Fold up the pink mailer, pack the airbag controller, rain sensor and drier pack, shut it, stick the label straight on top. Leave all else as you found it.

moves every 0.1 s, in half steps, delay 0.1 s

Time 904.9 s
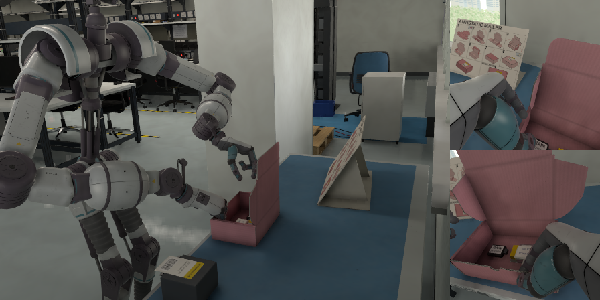C518 R483661576518577561589513457000t523549653i526565654m509556579e358586491 L509637611508580440401500486017t521468653i523416655m509446593e488574752

L466522493497556512500e499448540
L459534473500556517500e511464511
L459538462501554518500e523472490
L466530462500544515500
R497516501t501521492i502480491 L474530472499534513500
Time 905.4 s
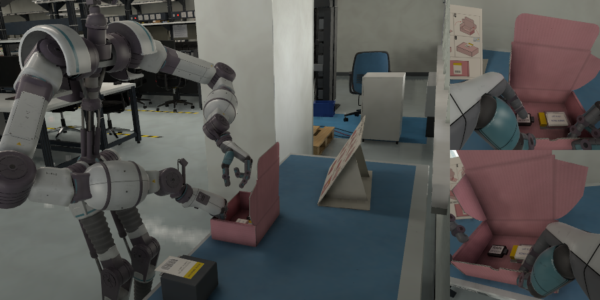C518 R483661576518577561589513457000t523549653i526565654m509556579e358586491 L498644605474579444405490530017t521468653i523416655m509446593e491566754

R497512501499500502500t500507498i500493498 L486540486499520508500
R497506501499502502500t500499500i499500500 L495556496500508504500t500498500i500502500
R497498501i499501500 L499558502t500497500i500503500
R497490501t499499500i500500499 L501548503t501491498i501509498m500500497
R499474502i500500499 L500532500t500498500i500502500m499500500e499514493
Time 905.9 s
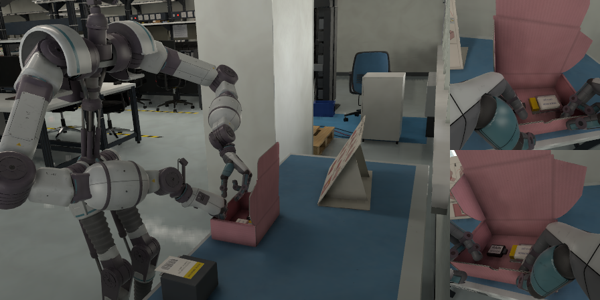C518 R483660576518577561589514456000t523547653i527568655m509556579e357586491 L496656604466578447409486538012t522465653i523419655m509446592e491570751

R498462499e503476486 L498522499t500497500i500504500e500508494
R495460491t500496499i499503499 Li500501501
R492462484t499491500i498509500m500499506 Lt499497500i500504500
R489466478t499488500i497513500m500498509 Lt500497500i501504500
R489466474t499497501i498504501m500498509 Lt500496500i501505500
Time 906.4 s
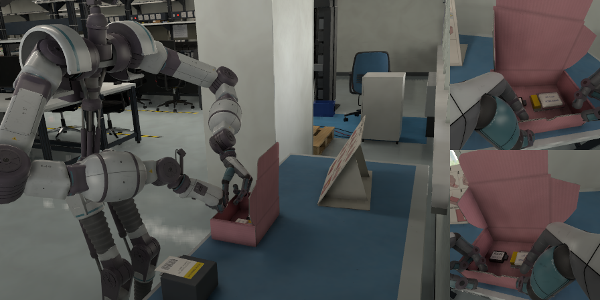C518 R482651574518578560589514456003t522541653i525574654m509555582e357581488 L496658604466578447409486538006t521461653i524423655m508446592e491571750

R495474464498500499500t500497501i499503501m500498505 Lt500497500
R499482448497502497500t500496500i500504500m500500503 Lt500497500i500504500
R503486424498504495500t500492500i499508500m500500503 Lt500497500i499500500
R505482398496504494500t500494500e466446478 Lt500496500
R505476386494504493500m500501502e465438475 Li500499500
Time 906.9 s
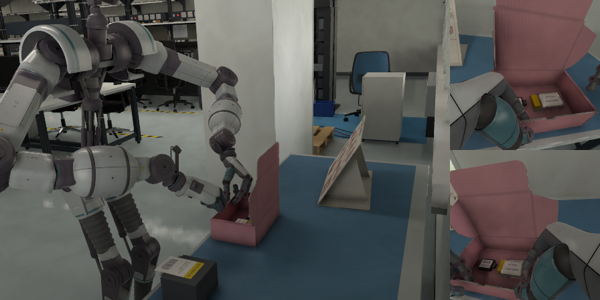C518 R482645557522578558588510454017t522532653i523584655m509553591e349570483 L496658604466578447409486538000t522456653i524427655m508446593e491571750

R508474385495504491500m500501502e467442480 Lt500496500
R515476394495506491500 Lt500496500
R530470404495506491500
R555466427491508490500 Lt500496500
R576460446490508487500 Lt499499500i500502500
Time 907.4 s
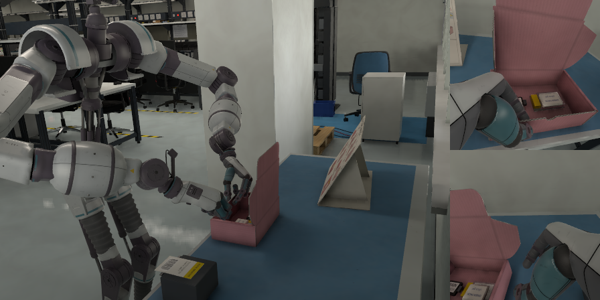C518 R488637532530579553586500450019t522531653i523586655m509554593e345561480 L496658604466578447409486538000t522451653i524426655m508446592e491571750

R576466468492508488500 Lt501491496i502512496m501500498
R559472476493506491500 Lt502482492i504522491m501500496
R532486491496504494500 Lt503475489i505528488
Lt502482493i503519493m500500496
Lt502487495i502513495m500500496
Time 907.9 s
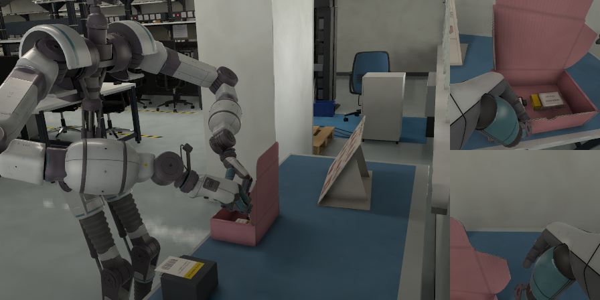C518 R501631526538580548584492447019t522531653i523586655m509554593e351564480 L496658604466578447408486538000t522448652i525431654m509446588e491571750

R499500502 Lt501490496i501511496m500500496
Lt501491497i501509497m500500496
Lt501491497m500500496
Lm500500496
R500504500 L498500499i502510497m500500496
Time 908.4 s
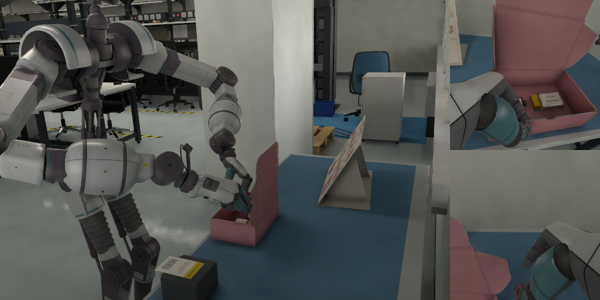C518 R501631526538579547584492446019t522531653i523586655m509554593e351564481 L496658604466578447408486538000t522449652i524430654m509446582e491571750

Re503496497
Lm500499498
R500500500
hold
hold
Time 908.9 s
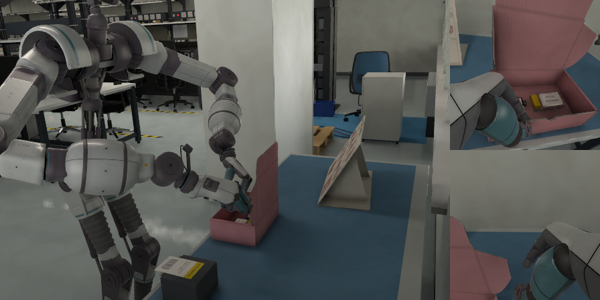C518 R501632526538579547584492446019t522531653i523586655m509554593e351564480 L496658604466578447408486538000t522449652i525430654m509445579e491571750

R503506508t500503499i500497499
R508510516502500501500t500507499i500494499m500500498 L500502500
R517516526501498503500t500502500i500498500m500501500 L500508500
R522518531501498503500t500505499i500496499m500500499 L500512500
R524520536501498503500t500498500i500502500m500500501 L499518502t502488496i501511496
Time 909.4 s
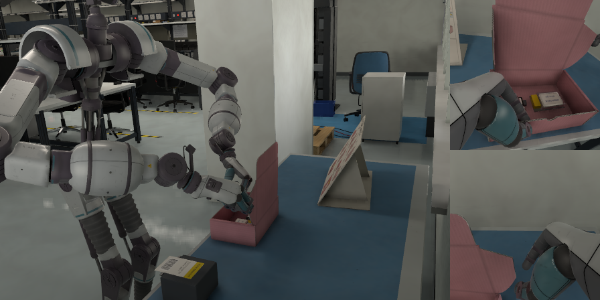C518 R503634530537580548584493447013t522535653i523582654m509554592e354566481 L496659604466578447408486538000t522449652i525431654m509445579e491571750

R523522535501498503500 L499522502t502485495i502514495
R520516530 L498522499t501482493i502516494
R515512521 Lt501479491i503518492
R509506510 L497516501t501476490i504521490
R504502502500500500500 Lt502474489i505524489
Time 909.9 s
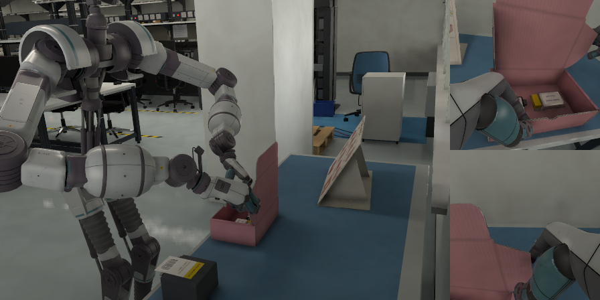C518 R507638538535580549585495448015t522533653i523583654m509554593e361572484 L496660604466577446408487538000t524449652i527432654m509445579e490572750

hold
Rt500501501
Rt500504501i500497501
R502500501t500504500
Rt500506500i500496500
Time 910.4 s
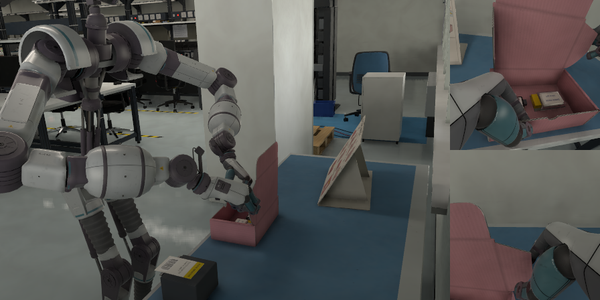C518 R507638537535580549585495448011t522536654i523582655m509554593e361572484 L496660604466577446408487538000t523449652i525433653m509445578e490572750

Rt500505500i501494500
Rt500504500i501494500
Rt500505500i501495500
Rt500505500i501494500
Ri500494500
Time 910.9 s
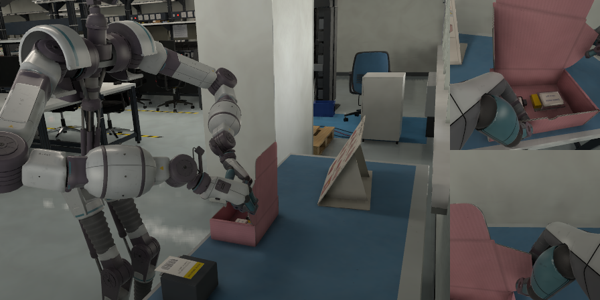C518 R507638538535580549585495448001t522543654i524575655m509554593e361572484 L496660603466577446408487538000t523449652i525433653m509445578e490573750

Rt499505500i500494500
Rt500505500i500500499
Rt500505500
Rt500502499i501496499
Rt501510496i502486497m500500498
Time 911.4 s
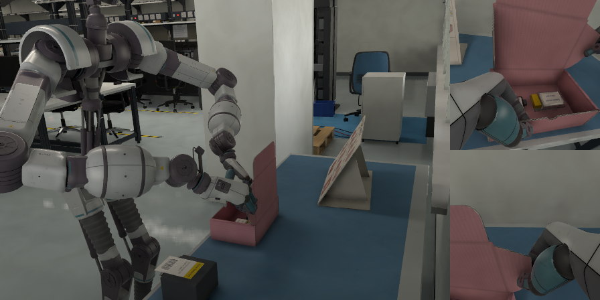C518 R507638538535580549585495448000t522549654i524572655m509554593e361572484 L496660603466577446408487538000t523449652i525433653m509445578e490573750

Rt502520491i504475491m500499496
Rt503527488i505471487
Rm500500496
Rm500500496
Rm500500496
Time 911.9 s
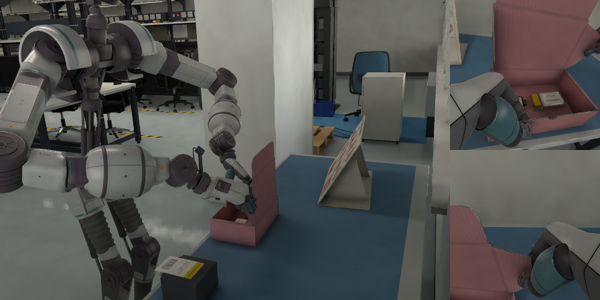C518 R507638538535580549585495448000t522551652i526567655m509554587e361572484 L496660604466577446408487538000t523449652i525433653m509445578e490573750

Rm500500496
R503500499
Rm500500496
hold
hold
